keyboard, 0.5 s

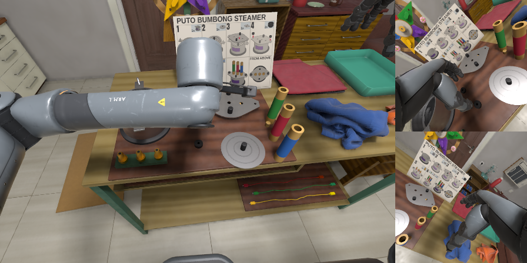R 352 164 391, 0 100 0, -6 0 100, 96, tips 17 -13 122, 29 106 124, 6 107 125, -18 107 121. L 35 351 366, -1 100 1, -17 1 -99, 64, tips 17 -5 124, 27 -86 125, 6 -86 125, -16 -86 121. Camera 1326, 0 77 64, 100 0 0

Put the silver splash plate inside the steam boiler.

L> d71 f46 s11 e4 x15 thumb -1 -6 0 index -1 7 0 middle 0 8 0 ring 1 7 0
